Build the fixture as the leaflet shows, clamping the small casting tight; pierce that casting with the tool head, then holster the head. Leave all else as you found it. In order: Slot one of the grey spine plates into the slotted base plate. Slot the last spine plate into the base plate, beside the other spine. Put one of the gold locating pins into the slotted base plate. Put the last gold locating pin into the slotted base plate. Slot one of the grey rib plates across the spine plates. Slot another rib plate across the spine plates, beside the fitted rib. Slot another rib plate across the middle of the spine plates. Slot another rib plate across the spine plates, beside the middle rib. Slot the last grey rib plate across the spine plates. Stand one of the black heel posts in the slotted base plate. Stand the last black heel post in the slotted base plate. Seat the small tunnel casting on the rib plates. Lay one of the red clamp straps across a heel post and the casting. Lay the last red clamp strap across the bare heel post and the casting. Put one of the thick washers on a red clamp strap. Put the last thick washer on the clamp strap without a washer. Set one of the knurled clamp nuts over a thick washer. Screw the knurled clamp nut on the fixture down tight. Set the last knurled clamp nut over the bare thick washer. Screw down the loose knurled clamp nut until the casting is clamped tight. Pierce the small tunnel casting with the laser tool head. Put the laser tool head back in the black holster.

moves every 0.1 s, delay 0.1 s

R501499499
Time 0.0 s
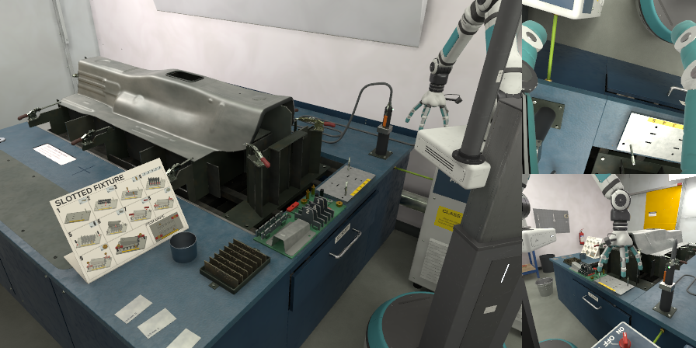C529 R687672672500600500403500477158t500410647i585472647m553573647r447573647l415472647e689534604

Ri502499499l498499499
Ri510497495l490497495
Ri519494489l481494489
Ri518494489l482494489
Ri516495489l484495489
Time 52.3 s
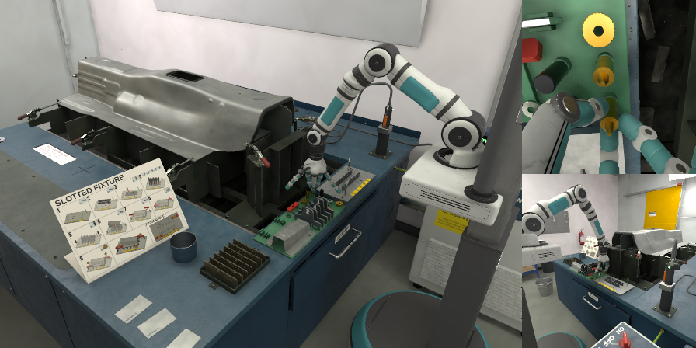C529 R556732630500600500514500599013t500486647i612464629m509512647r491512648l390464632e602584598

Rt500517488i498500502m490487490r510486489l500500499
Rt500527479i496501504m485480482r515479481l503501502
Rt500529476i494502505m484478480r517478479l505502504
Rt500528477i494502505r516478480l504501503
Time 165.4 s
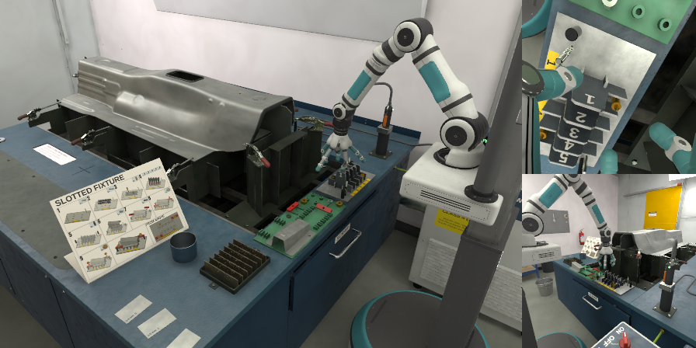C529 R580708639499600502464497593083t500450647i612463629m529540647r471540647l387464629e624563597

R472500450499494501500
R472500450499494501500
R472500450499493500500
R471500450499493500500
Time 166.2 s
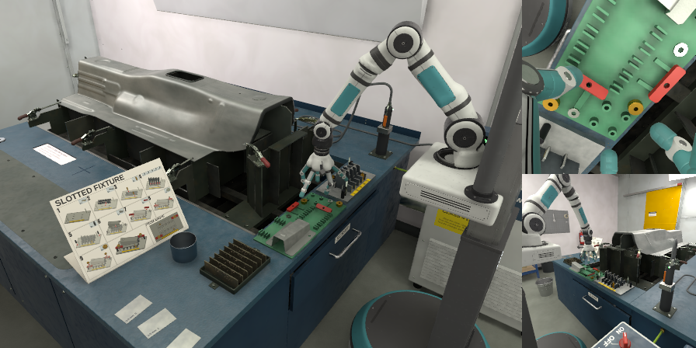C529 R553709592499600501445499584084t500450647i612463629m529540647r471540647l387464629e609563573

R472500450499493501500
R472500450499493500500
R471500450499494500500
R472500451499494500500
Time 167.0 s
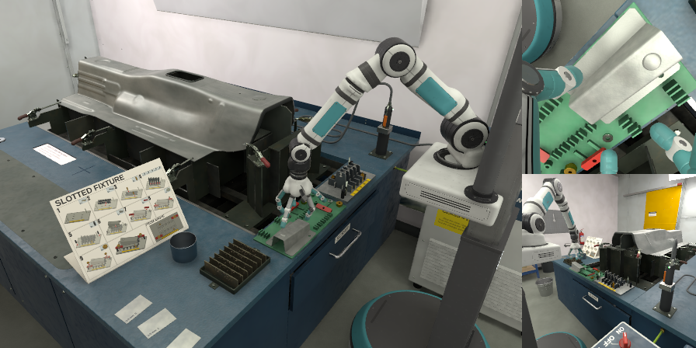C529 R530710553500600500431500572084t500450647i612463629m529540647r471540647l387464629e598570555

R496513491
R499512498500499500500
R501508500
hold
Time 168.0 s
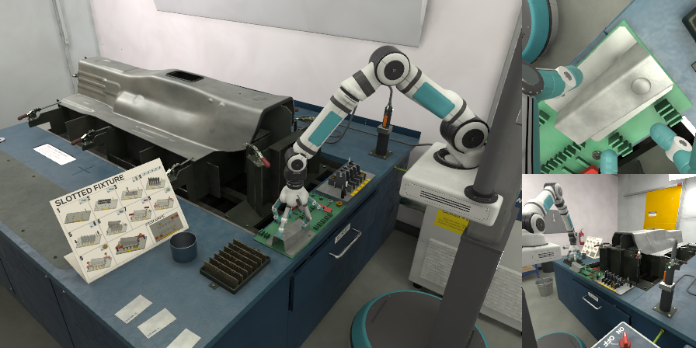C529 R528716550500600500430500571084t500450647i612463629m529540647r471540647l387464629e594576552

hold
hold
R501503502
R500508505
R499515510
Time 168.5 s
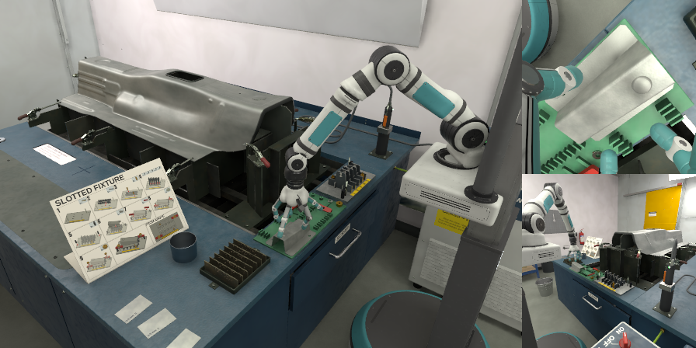C529 R528718551500600500430500571084t500450647i612463629m529540647r471540647l387464629e593577553

R498521513500500501500
R499525512
R500524508
R500519504
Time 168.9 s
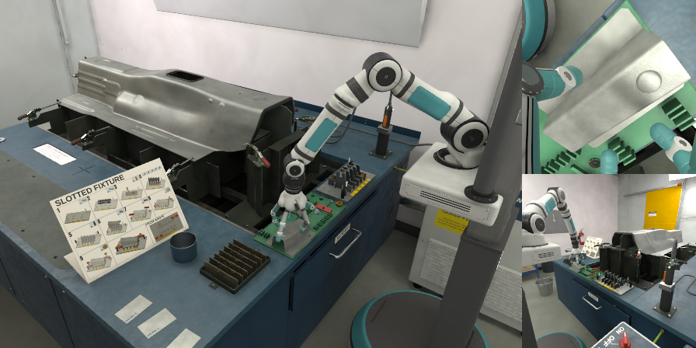C529 R527727555500600500430500571084t500450647i612463629m529540647r471540647l387464629e588584555

R501514501
R502509500
R501506500
R501503500
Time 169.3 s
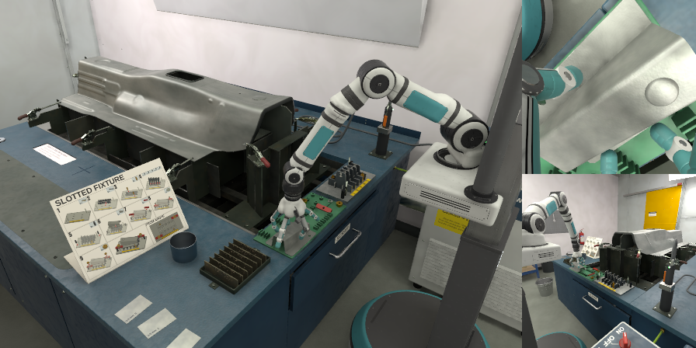C529 R527733556500600500430500571084t500450647i612463629m529540647r471540647l387464629e586587555

hold
hold
Rt500502500m499498500r501498500
Rt500505500m497496500r503496500
Rt500505500m497496500r503496500
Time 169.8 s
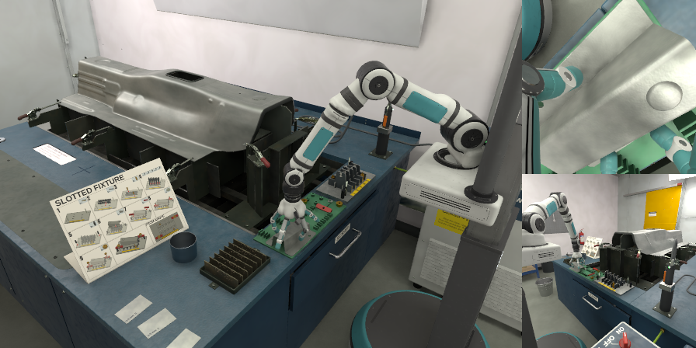C529 R527734556500600500430500571080t500452647i612463629m528539647r472539647l387464629e586588555

Rt500505500m497495500r503496500
Rt500505500m497495500r503496500
R501499500t500505500m496495500r503496500
Rt500505500m496496500r500500499
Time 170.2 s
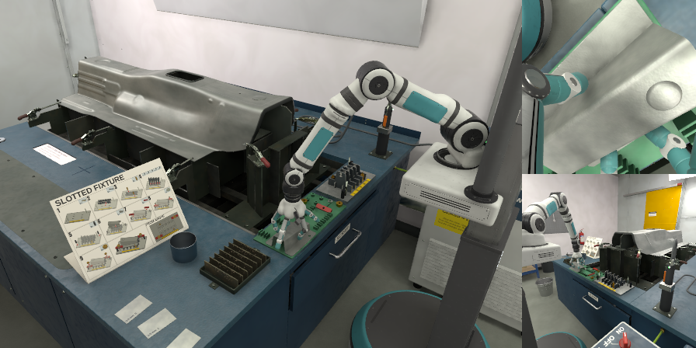C529 R526734556500600500430500571070t500458647i612463629m525534647r474536647l387464629e586588555

Rt500505500m496495500r499500500
Rt500505500m497495500
Rt500505500m497495500
Rt500506498m497495498r504495499
Rt500518492i496501504m490486493r511485494l504501504
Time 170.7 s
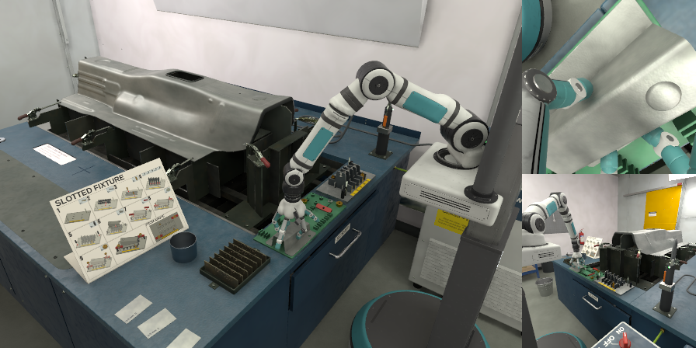C529 R526734556500600500430500571062t500464647i612463629m521530648r474536647l387464629e586588555

Rt500529485i494502505m484477487r517477489l506502505
Rt500532482i494502505m482475484r515475488l506502505
Rt500532482i494502505m483474485r511476490l506502505
Ri494502505m485473485r507477491l506502505
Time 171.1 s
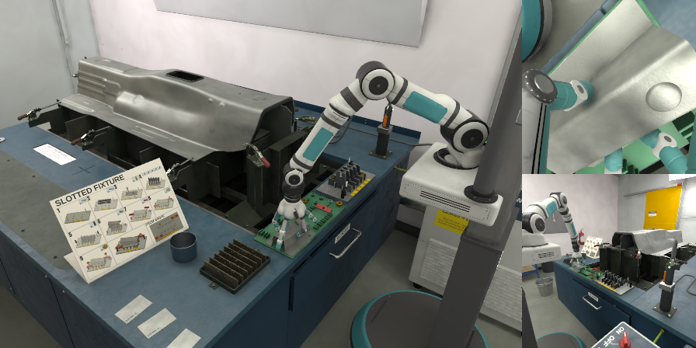C529 R526734556500600500429500571054t500466646i606465635m517529646r483533644l393465634e586588555

Ri494502505m487473486r506476491l506502505
Ri494502504m488473486l506502504
Rt500532482m488472486r505476491l505502503
R501498500
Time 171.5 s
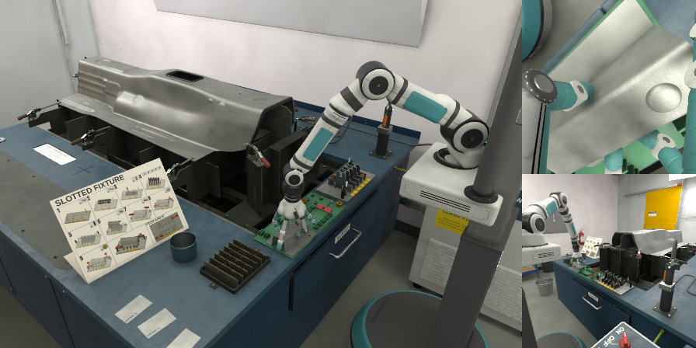C529 R526734556500600500429500571054t500466646i599468640m517529646r482533645l400468640e586588555

R501493500i496501502m490471486r504475491l505501503
R501486501i495502503l505501503
R501475501
R502467501i495502503m493470485
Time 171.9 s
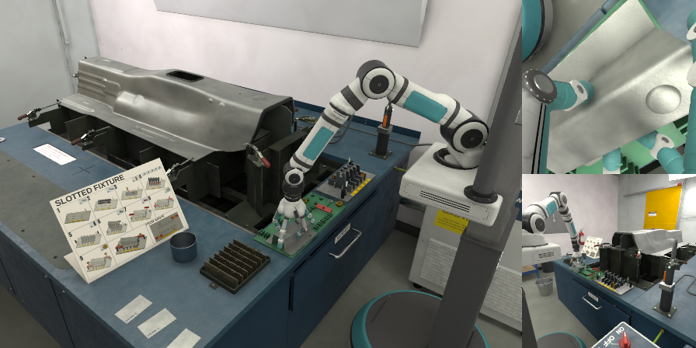C529 R526732556500600500429500571053t500466646i596469642m516529646r481531645l405469643e587586555

R505461505
R510463512i496501502m494470486r504476492
R520473527
R529484540
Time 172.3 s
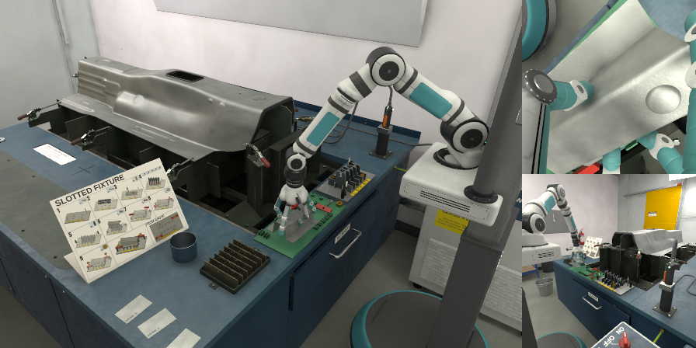C529 R528718558499600500430499571053t500466646i595469643m516529646r480531645l407469644e594576557

R534489547i496501502m495469486r503476492l501501500
R535490548
R536490549
R536490549i495501502m497469486r502476492l503501501
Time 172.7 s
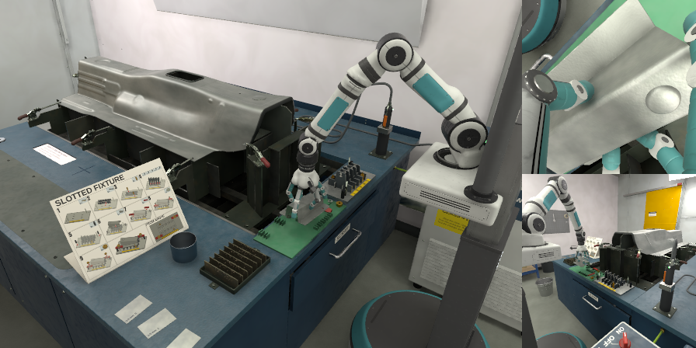C529 R543713580499600500430500571053t500465646i594470643m516528646r480531646l408470644e604567569

R536490549
R536490549
R536491549m498469486r501476492
R536491549
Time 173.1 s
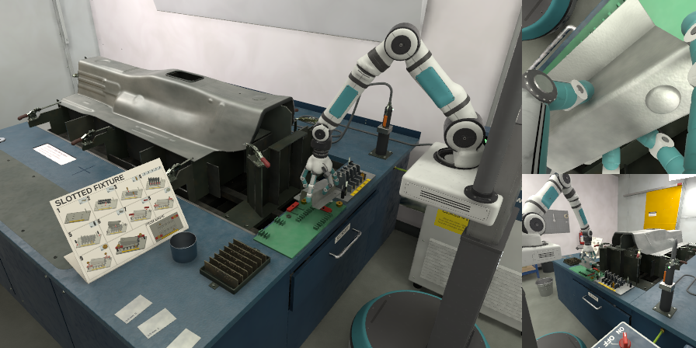C529 R559710601499600499430500571053t500465646i593470643m517528646r480531646l410470644e613562579

R536490549m498468486r500476492
R535490549
R536491549m499468486r499476492
R536491549
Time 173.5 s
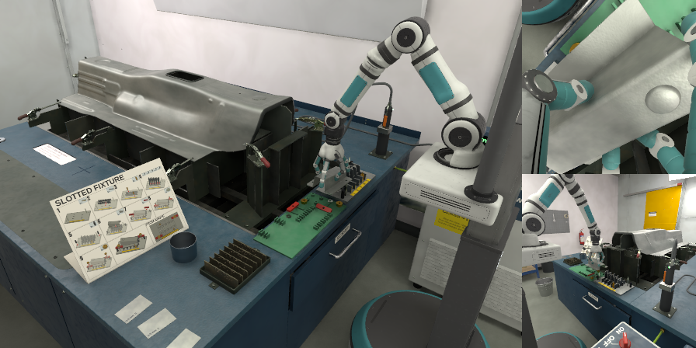C529 R572708620499600499430500571054t500465646i593470643m517528646r480531646l410470644e619560587

R536490549m500468486r498477493
R535490549
R534490549
R532492545m501468486r497477493
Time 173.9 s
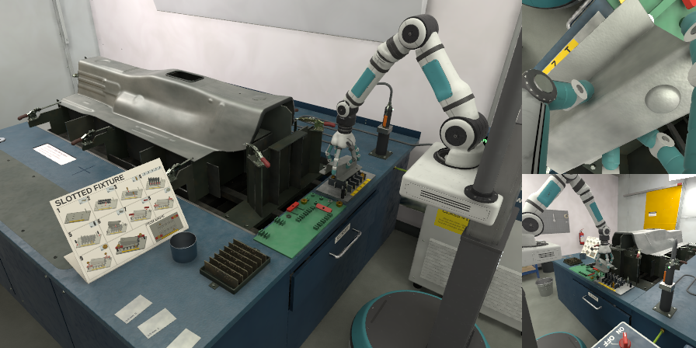C529 R587705641499600499429500571054t500465646i593470643m517528646r480531646l410470644e628560595

R525498535
R516505522m502467486r496477493
R507510510
R502511503
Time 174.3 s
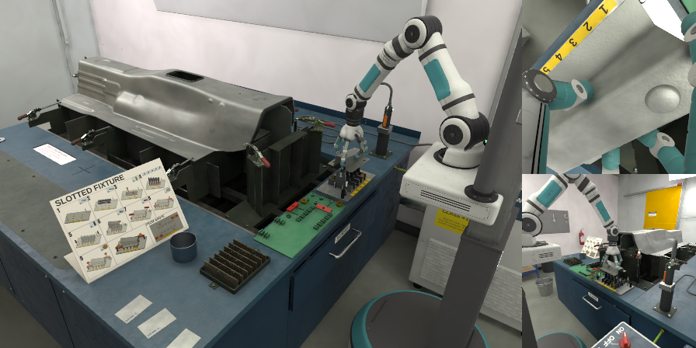C529 R598706656499600499430500571054t500465646i593469643m517528646r480531646l410470644e633563604

R500506500r495477493
R500500499
hold
R501497499
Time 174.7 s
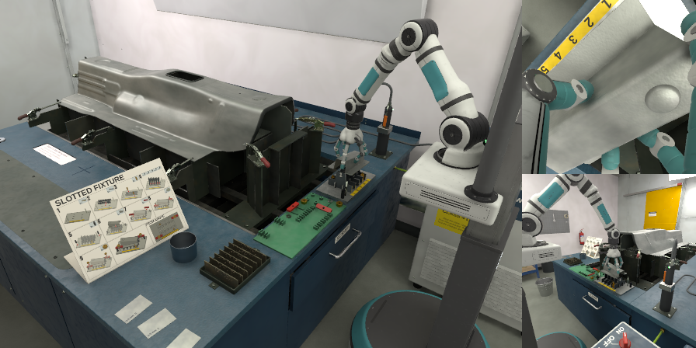C529 R598709657499600500430500571054t500465646i593469643m518528646r480531646l410470644e632565605

Rm503467486r494477493
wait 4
R500497499
Rm502468486r493476493
hold
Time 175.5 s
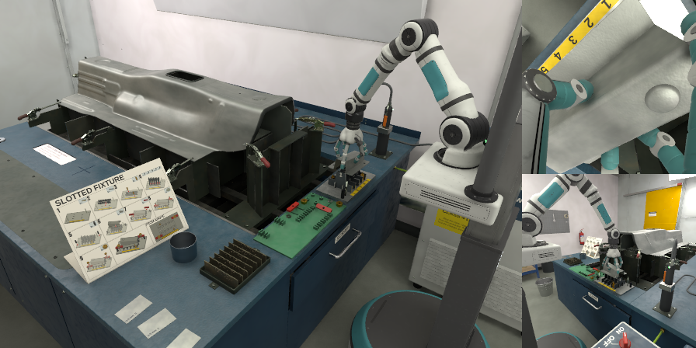C529 R598709657499600500430500571054t500465646i592469643m518527646r479530646l410470644e632565605

hold
R501502499501498500500
R501506498502496500500
R501509498502497500500
R501510499
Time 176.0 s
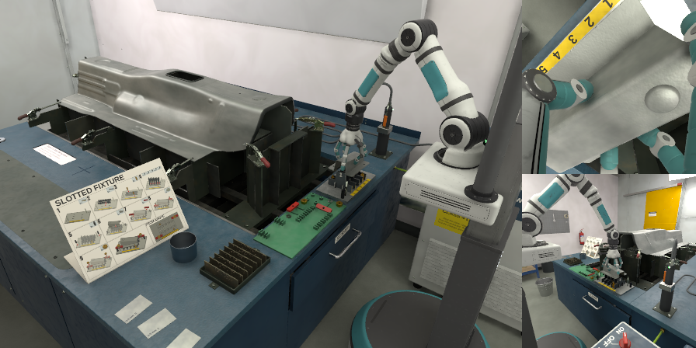C529 R598711656500600501428499569054t500465646i592470643m518527646r478530646l410469644e631565605

R501511499
R501511500
R501511499
R501509500
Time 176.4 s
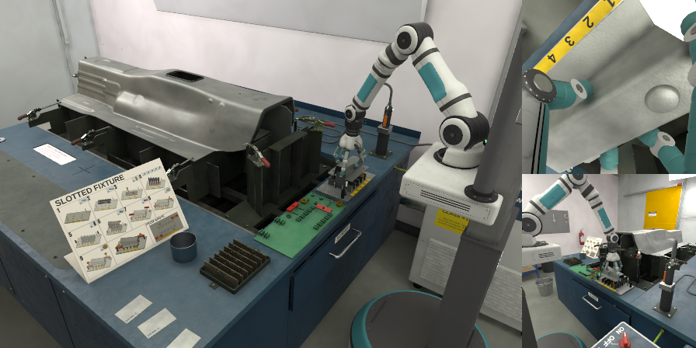C529 R598717656499600502427498568054t500465646i592470643m518527646r478530646l410469644e629569609

R500506499
R500503499
R501501499
hold
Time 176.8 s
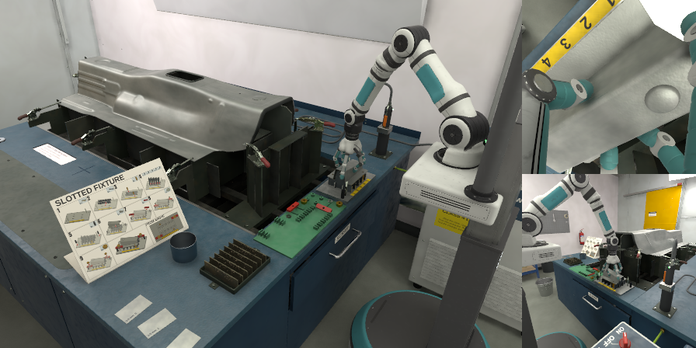C529 R598721656499600502427498568054t500465646i592470643m518527646r478530646l410469644e628571610

hold
Rm503469486r493476492
hold
R501499500
R501502500
R501503499
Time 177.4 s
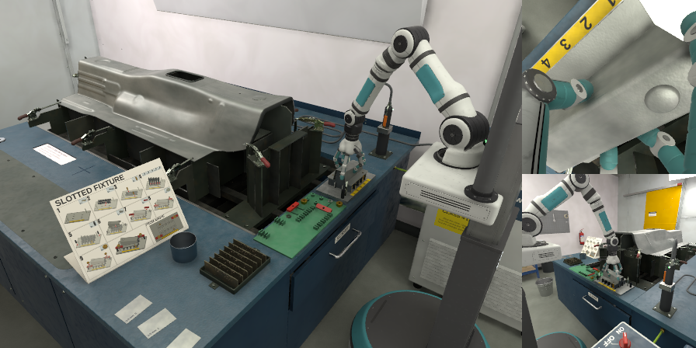C529 R598722656499600502427498568054t500464646i592470643m518527646r478530646l410469644e628572610

R500502499
R500500499
R501500499
hold
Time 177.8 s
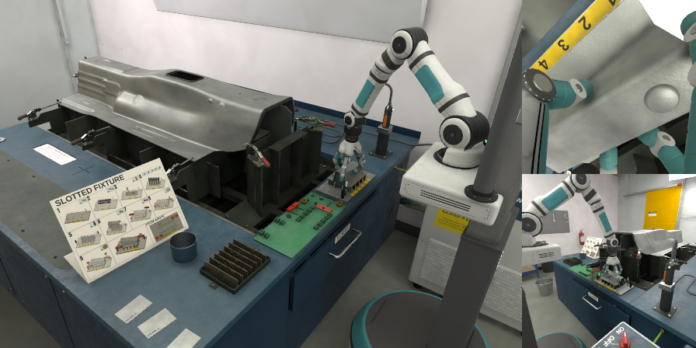C529 R598723656499600503427498568054t500464646i592469643m518527646r478530646l410469644e627573611

hold
R501499499
R501500499t500527487i497501502m500476491r497482495
Rt500510497i499500501m499493498r500495499l500501500
Rt500499500i499500500m501500500r499500500l501500500
Ri499500500m501500500r499500500l501500500
Rt500499500m502500500r499500500l500500501
Rr498500500l500501500
Rt500498500m503501500r497502500l500501500
Rt500493500i507498497m507506500r494505500l495499497
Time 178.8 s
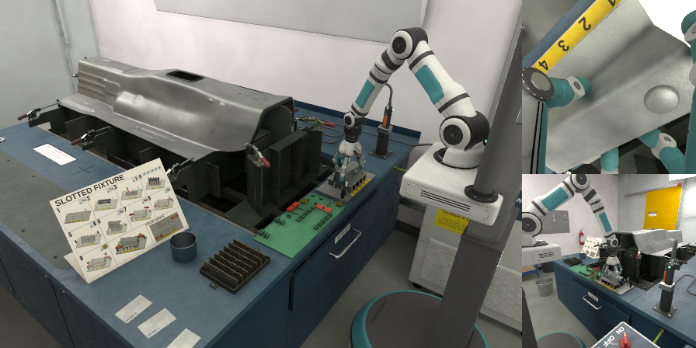C529 R598723656499600502427498568059t500462647i593469643m519529646r477532646l409469644e627573611

Rt500491499i508498495m509509499r493508500l484496490
Rt500495500i516496489m507507500r496505501l484496490
Rm503503500r499502500
Rr502499500l493498495
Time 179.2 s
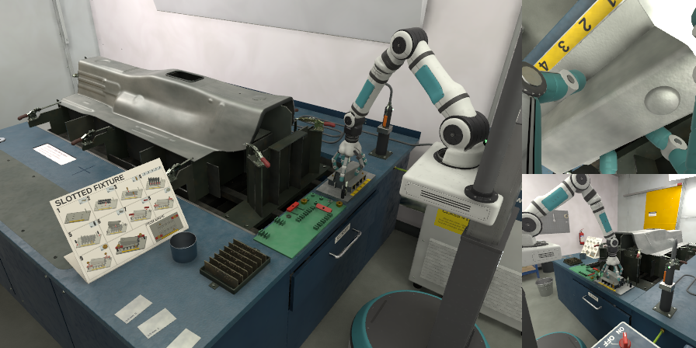C529 R598723656500600502427498568077t500454646i602467638m527537646r471539646l397466637e627573611

Ri505498496r502498500l494499496
Rl495499496
hold
Rl499500499
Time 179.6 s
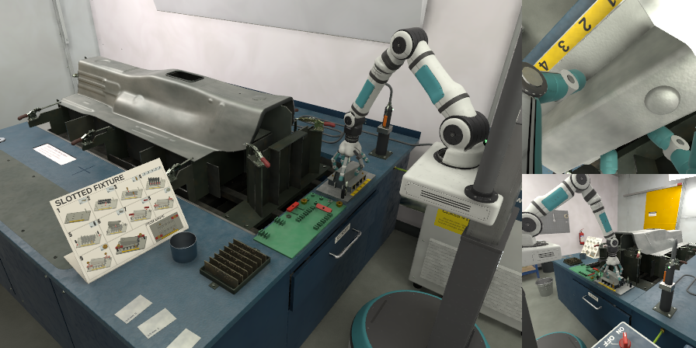C529 R598723656499600502427498568076t500454647i612464630m527537646r473538647l388464630e627573611

Rl497499497
R501498500
R501494500
R500488500
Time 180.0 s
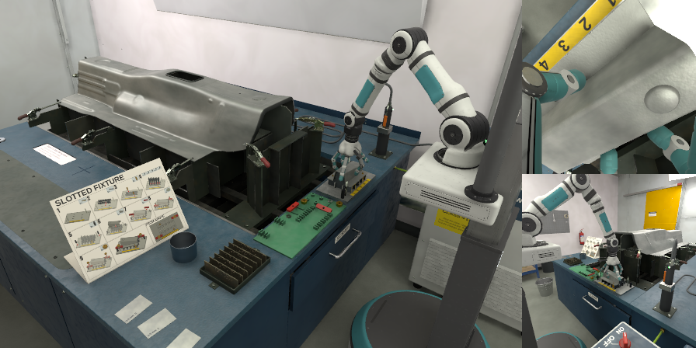C529 R598722656499600502427498568076t500454647i612463630m527537646r473537647l389464631e627572611

R500480499
R500476497t500498500m501501500r499502500
R496478490500501500500t500496500m502503500r498503500
R491484481500502500500
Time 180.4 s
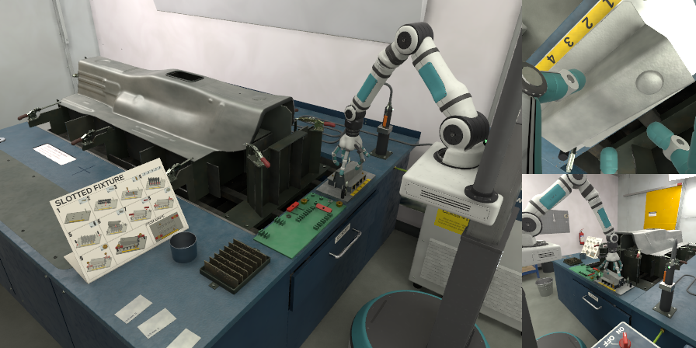C529 R597714655499600503427498569079t500452647i612463630m528538646r472538647l389464630e630566606

R483491468499504500500
R477495457499506500500
R474497450499506500500
R474497449499506500500
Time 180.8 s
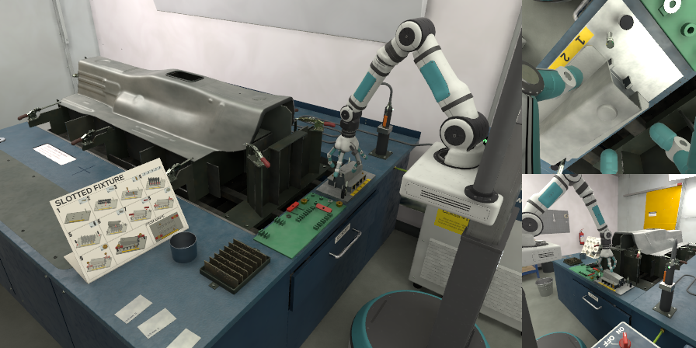C529 R588711638500600502433499574083t500450647i612463630m529540646r471540647l389464630e625562596

R474496450499507500500
R474496450499507500500
R474497450499506501500
R474498451499506501500
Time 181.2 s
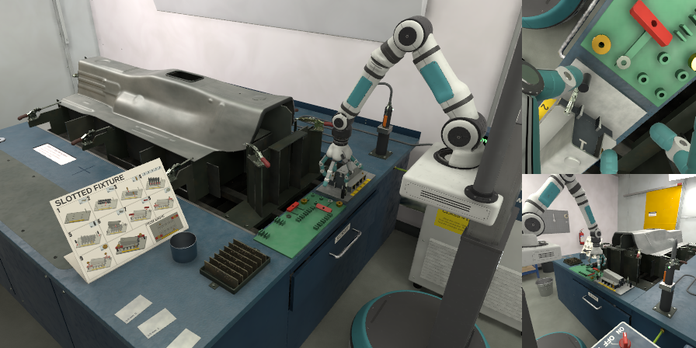C529 R576710616500600502440499580083t500450647i612463630m529540646r471540647l389464630e619560585

R478501457498506500500
R482506465498505500500
R489518479
R496527490
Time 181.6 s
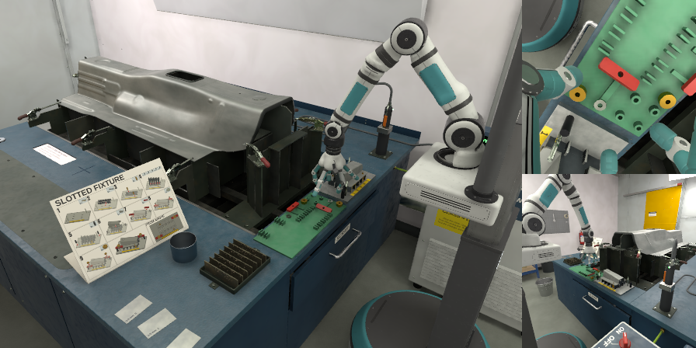C529 R568712601501600501446500584083t500450647i612463630m529540646r471540647l389464630e615560579

R500525497
R500516500
R501507501
hold
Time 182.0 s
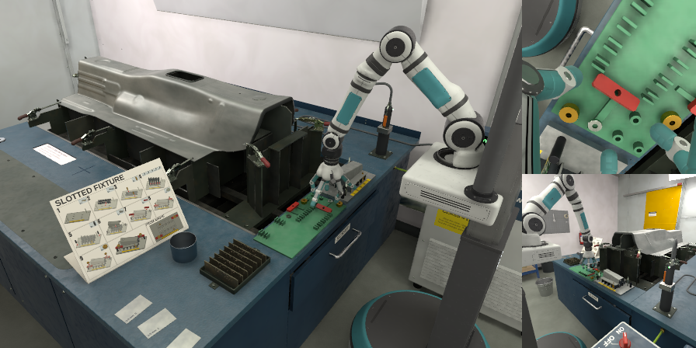C529 R567722600501600500446500584083t500450647i612463630m529540646r471540647l389464630e608567581

hold
hold
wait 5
R502505504501501500500
R501513507502501499500
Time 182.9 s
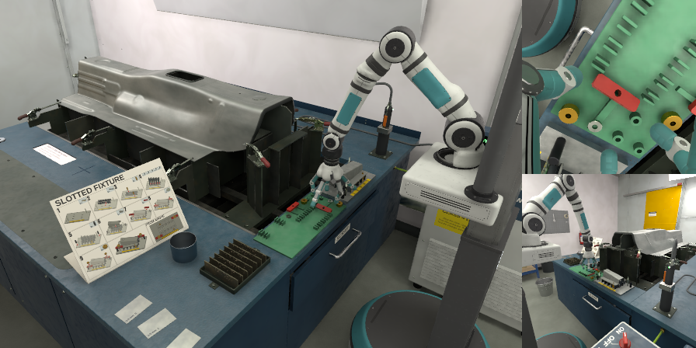C529 R567722600500600500446500584083t500450647i612463630m529540646r471540647l389464630e608567581

R500522511503500498500
R500528513504500497500
R501527509503501498500
R501521503
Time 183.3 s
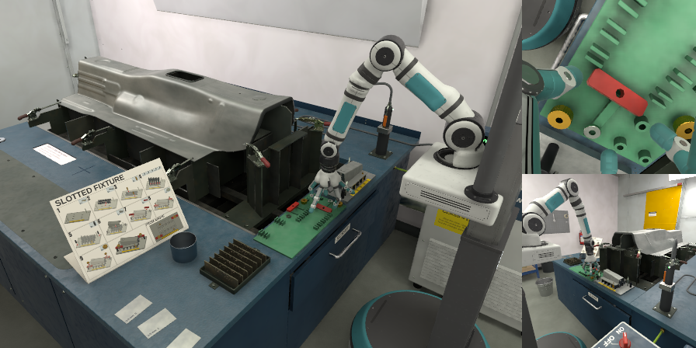C529 R567734605504600505447498585083t500450647i612463630m529540646r471540647l389464630e600577585

R501515500
R502510500
R501504500
hold
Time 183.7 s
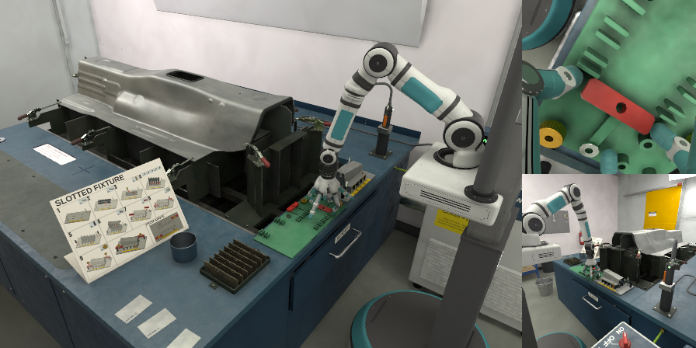C529 R567739605504600505447498585083t500450647i612463630m529540646r471540647l389464630e598581587

R501499500
Rt500502500m499499500r501499500l499500499
Rt500505500m497496500r503496500
Rt500509500m495494500r505493500
Rt500510500m494492500r506491500l498499498
Rt500502499m499499500r501499500
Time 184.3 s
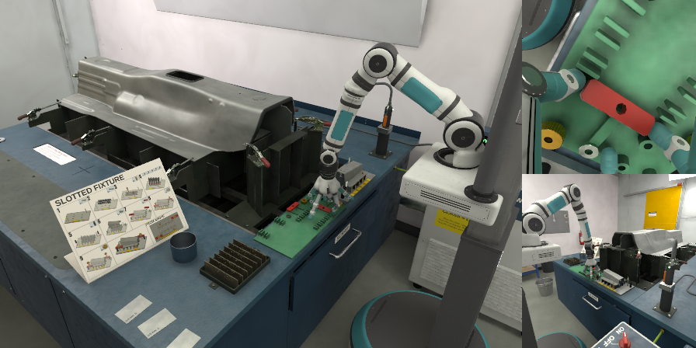C529 R567739605504600505447498585073t500456647i612463630m527537646r474535647l390464632e598581586

Rt500514495i498501502m493489497r506492497l500500499
Rt500526488i495502504m486480491r512484492l503501503
Rt500532485i493502506m482474488r515480489l506502505
Rt500528487i494502505m483472487r510486492l506502505
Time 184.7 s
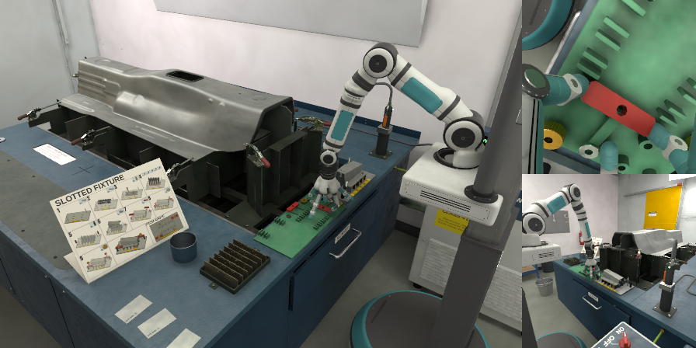C529 R567739605504600505447498585063t500460645i610464632m525538647r481526644l391465633e598581586

Rt500528488i494502505m483465485r506491496l506502504
Ri494502505r502497500l505502504
Ri494502504m484463485l504501503
Rt500526488r500500501l505502503
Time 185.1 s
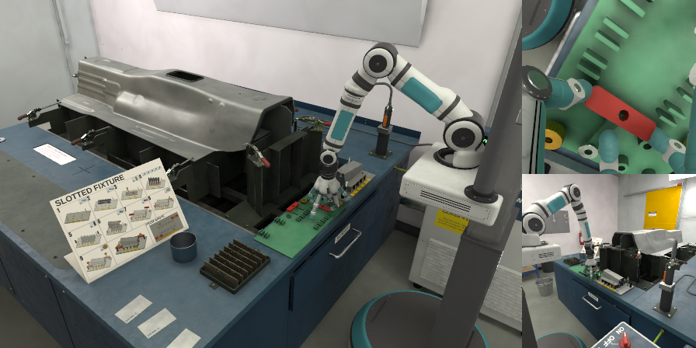C529 R567739605504600505447498585049t500464645i602467638m523541646r491512637l398467639e598581586

R501499501t500525489m486465486r499501501l501500501
R501494501t500524489i496501502m487466487l501500500
R501488501t500523490i495502503r499502501l502501501
R501485500i495502503r499502501l502501501
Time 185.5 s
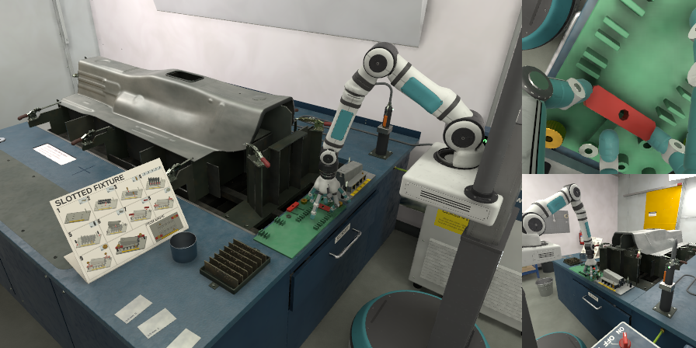C529 R567738605504600505447498585050t500463645i598468641m523541647r491512637l401468641e598580586

R502486499t500523491i495502502m487465487l504501502
R502491499l504501502
R501496500i497501501l504501502
Rt500523490i498500501m487466487l504501502
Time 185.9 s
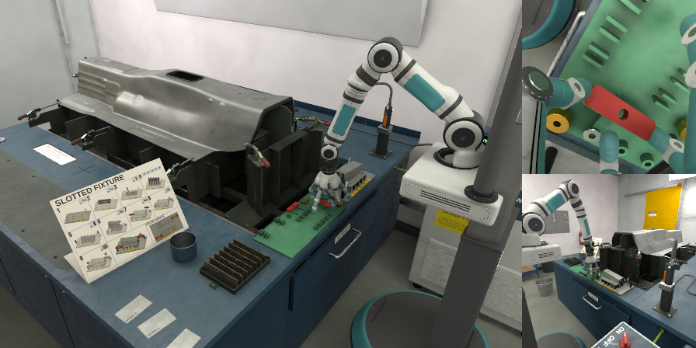C529 R568733605504600505447498585051t500463645i591471644m524541647r490514638l405469643e601576585

hold
Rt500522491m488467488r499501501l503501501
hold
R501498501t500521491m488467488
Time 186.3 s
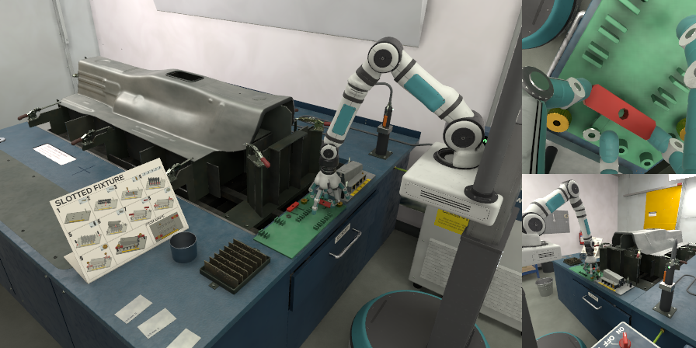C529 R567733605504600505447498585052t500463646i589471645m524540647r490514639l410471645e601576585

R501492502
R501485503501502501500
R503477505502505502500
R505471508502508503500
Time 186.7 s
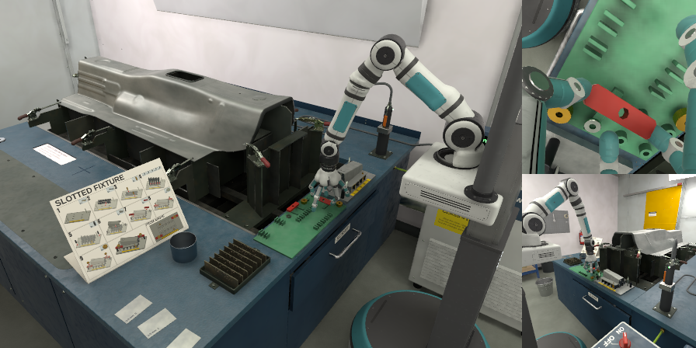C529 R567727607503600506450496587052t500463646i589471645m525540647r489515639l411471645e604572584

R507472509501512505500
R509478509501515506500
R510483509501517507500
R510487508501517507500
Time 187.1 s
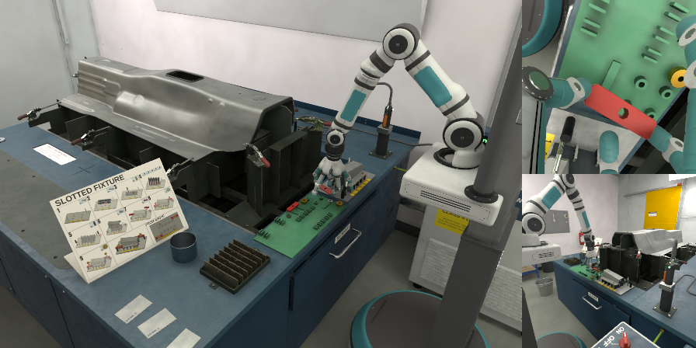C529 R570717610496600508470491595052t500463646i589471645m525540647r489515639l411471645e613564583

R511490508500516507500
R511492507500516508500
R511493508500517508500
R511494508500517507500
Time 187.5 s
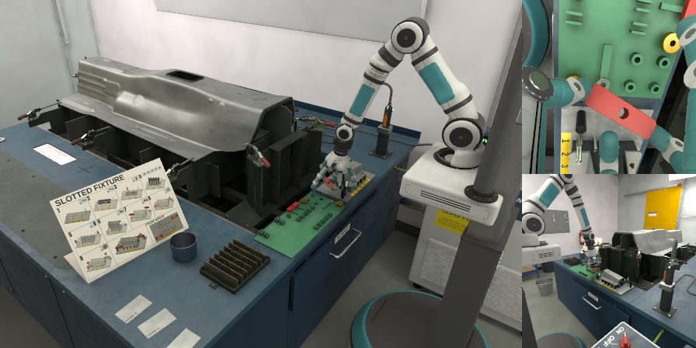C529 R574714614487599511496489599052t500463646i589471645m525540647r489515639l411471645e619560584

R512496508500516507500
R513497508501516508500
R513497509501517508500
R513497509501517507500
